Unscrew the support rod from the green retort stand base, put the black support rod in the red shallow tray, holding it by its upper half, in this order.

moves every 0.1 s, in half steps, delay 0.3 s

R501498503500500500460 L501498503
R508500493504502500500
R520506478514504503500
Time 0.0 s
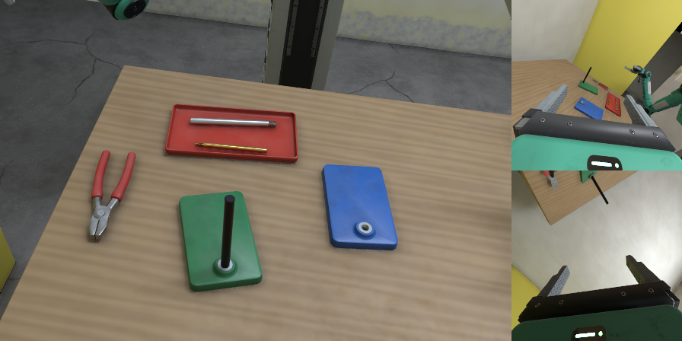C546 R435591415537507407585457530110e436653527 L607598369402508483482468593110e655636462

R535510461522504504500
R547514450530506506500
R553516441535508506500
R553514441537510507500
R552514443537510507500
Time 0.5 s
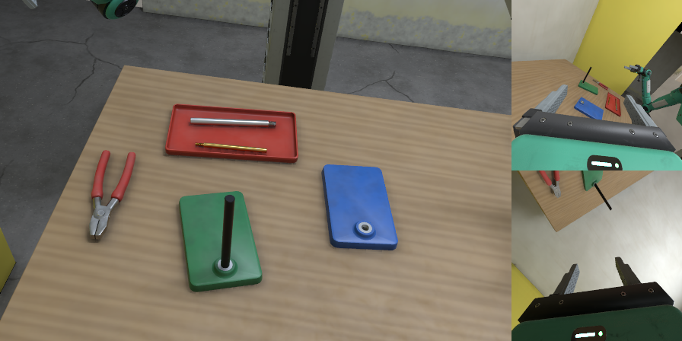C546 R440593408534519408587455523070e431651523 L607598369402508483482468593110e655636462

R552514443537508507500
R552514443537508507500
R552514443537508507500e503454377
R552514445538508505500
R552512445538508505500
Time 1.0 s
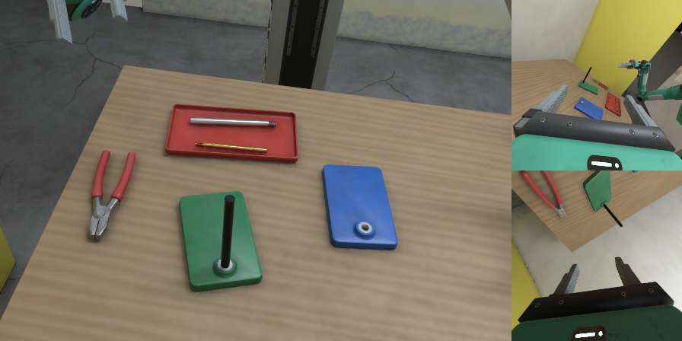C546 R455597392525551418590457500070e418638499 L607598369402508483482468593110e655636462

R553512446535508506500e532448389 L499498502
R555512447535508506500e523434400
R553512446535508506500e517422406
R551510447535508506500e524420411
R551510447537510507500e536420413
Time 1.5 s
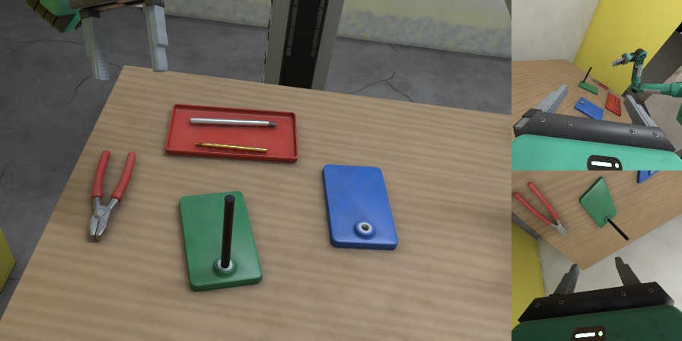C546 R471602374515580441592467478070e423621462 L607598369402508483482468593110e655636462

R553512446538508505500e547420418
R553512446536508504500e553420424 L501498503
R552512448535508506500e561420430
R552510450533508505500e571418432
R552508450533508505500e583416436
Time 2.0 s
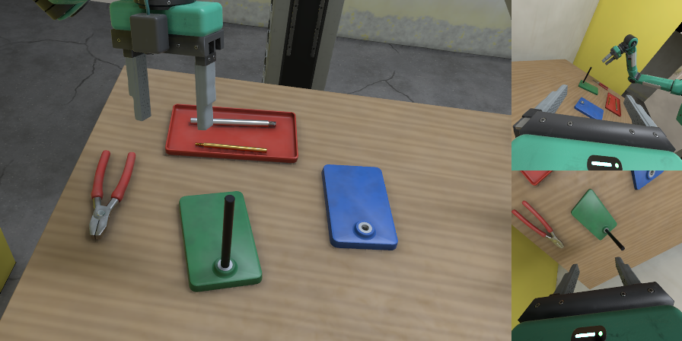C546 R484605360507595469591481463070e430604443 L607598369402508483482468593110e655636462

R542506460527506504500e575430452
R529504472519504503500e558444468
R515502487509504500500e533466483
hold
hold
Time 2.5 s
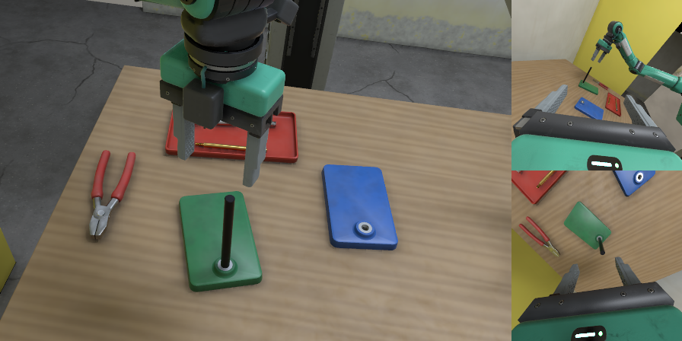C546 R497608347500600499588500453070e451580425 L608598369402508483482468593110e655636462

hold
hold
hold
R499498502
hold
R498496504
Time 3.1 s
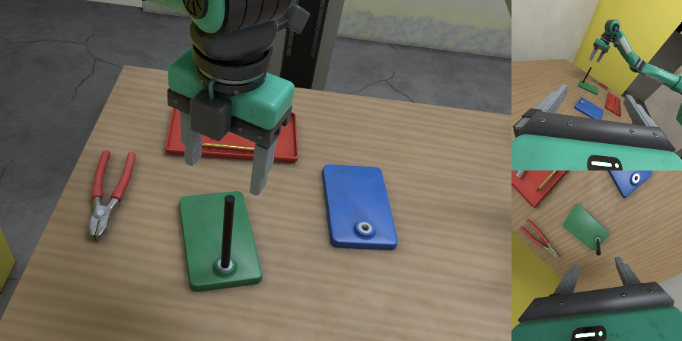C546 R498609346500600500588500452070e452578424 L607598369402508483482468593110e655636462

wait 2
R501502503
R503518504500506500500e503500499
R506538505500512500500e497502501
R508558506500520500500
R508572506500526500500
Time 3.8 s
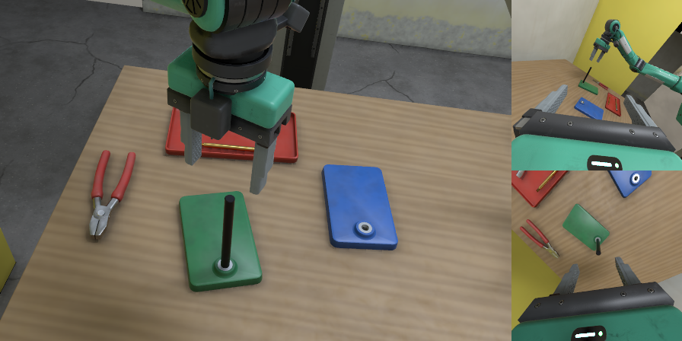C546 R498609346500600500588500452070e452578424 L607598369402508483482468593110e655636462

R505570507500528500500
R500556504500526500500
R499538502498518499500
R499524502498512499500
R498512504
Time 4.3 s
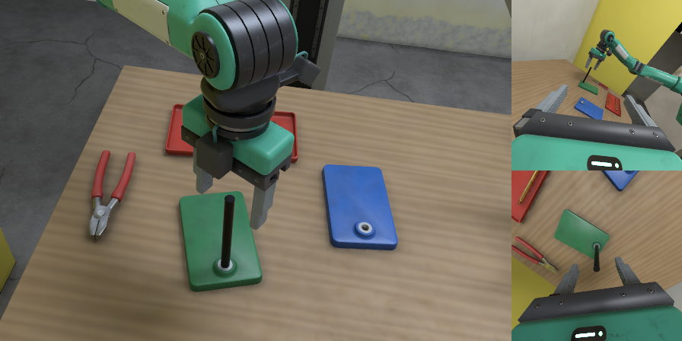C546 R500624347500600500577500436070e451584426 L607598369402508483482468593110e655636462

R498502504500502500500
hold
hold
hold
R497496501500500500460
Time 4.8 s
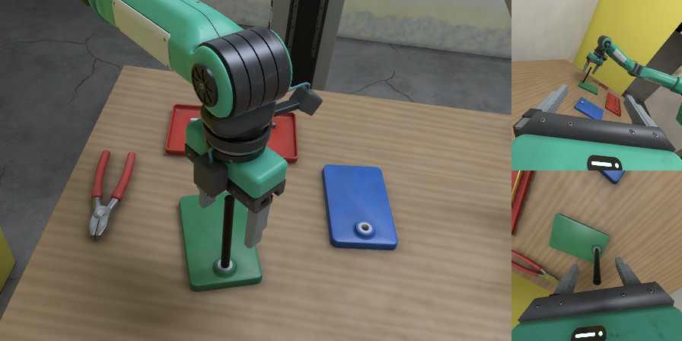C546 R500631347500600500570500428070e451588427 L607598369402508483482468593110e655636462

R498498499500500500460
R497498501500500500460
R499498502500492500460
R499498502500456500500
R499498502500416500500
R499498502500398500500
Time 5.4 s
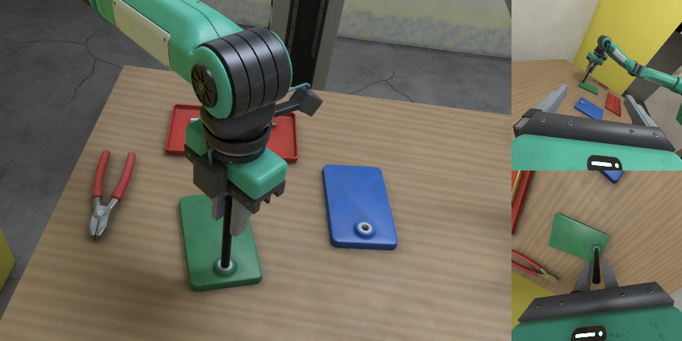C546 R500631347500600500570500429013e451588426 L607598369402508483482468593110e655636462

R499498502500394500500
R499498502502394501500
R499498502502392501500
R501498503502394501500
R501498503502396501500
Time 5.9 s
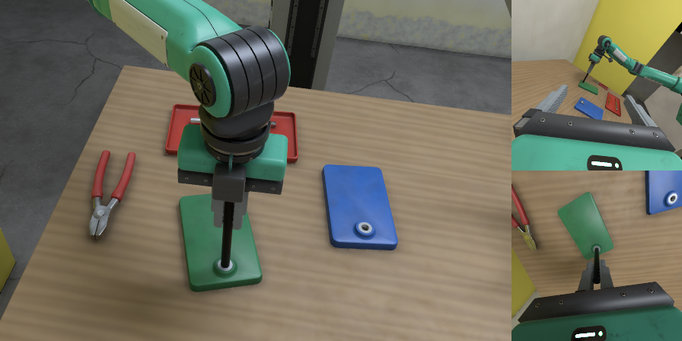C546 R500631347500600500600500501012e450585426 L607598369402508483482468593110e655636462

R501498503501394503500
R501500503501392503500
R501500503501394503500
R501500503501396503500
R501500503499396502500e509500495
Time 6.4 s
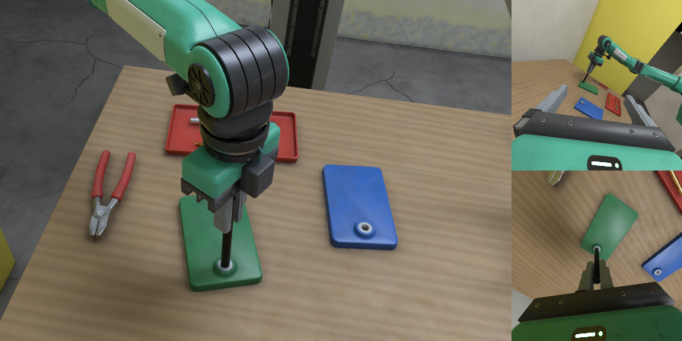C546 R500630347501600500554500584012e449582426 L607598369402508483482468593110e655636462

R501500503499394502500
R501500503499394502500
R501500503499392502500
R501500503499394502500
R500500504499394502500
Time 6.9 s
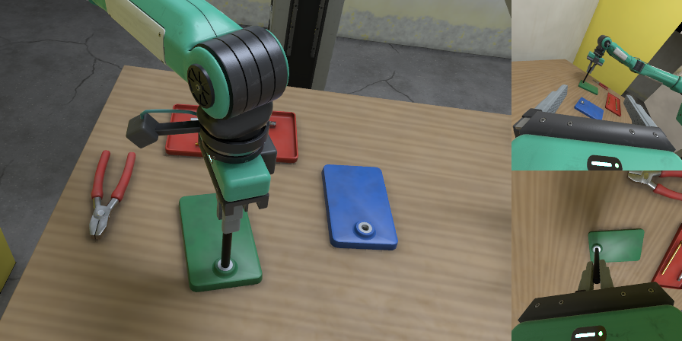C546 R500630347501600500460500592012e449580426 L607598369402508483482468593110e655636462

R500500504499394502500
R500500504499394502500
R500500504499394502500
R500500504499400502500
R500500504500438500500
